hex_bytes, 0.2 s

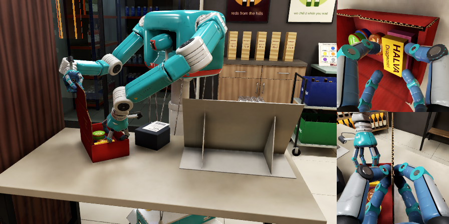R -383 279 1157, 44 29 -85, -71 70 -12, 7, tips 0 -10 123, 10 0 124, 0 10 124, -9 0 124. L -214 443 1051, -27 83 49, 89 40 -20, 48, tips 0 30 123, 32 0 123, 0 -31 123, -29 0 123. Base. Camera 535, 0 31 95, 100 -1 0

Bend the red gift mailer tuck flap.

800800800800800800FFF8008ED7456CC8006D28006CC6D69338006CB8008008008008008008FB8008168028008008008008008007F28007FB800800800
